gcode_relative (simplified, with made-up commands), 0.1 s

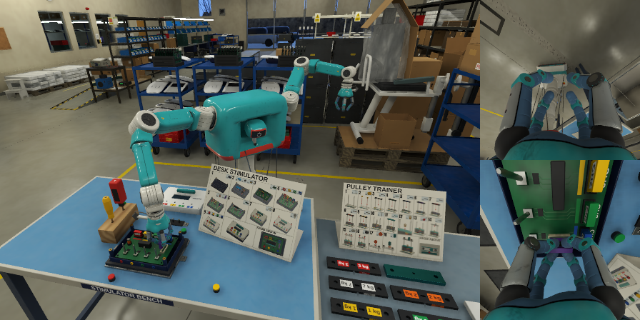R 371 -626 72, -1 0 -100, 0 100 0, 11, tips 0 -11 121, 12 0 122, 0 13 122, -13 0 122. L 155 621 324, 1 -1 -100, 76 65 1, 32, tips 0 23 123, 23 0 123, 0 -23 123, -23 0 123. Base. Camera 1182 -758 800, -76 46 -45, 53 85 -2

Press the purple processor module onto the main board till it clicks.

T1 G91 G1 X0.2 Y0.3 Z-0.8 A0.3 B-0.2 C-0.1 S0.2
